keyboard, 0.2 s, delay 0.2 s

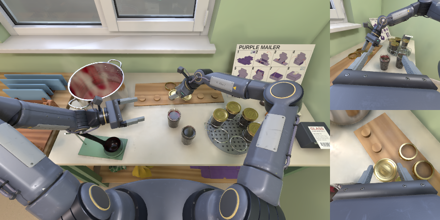R 55 669 593, -53 80 28, 46 -1 89, 66. L -114 542 390, 92 15 36, 36 0 -93, 96. Base. Head 0 54. Camera 755, 0 82 58, 100 0 0

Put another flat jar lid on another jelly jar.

R> d18 r22 s29 q15 x3
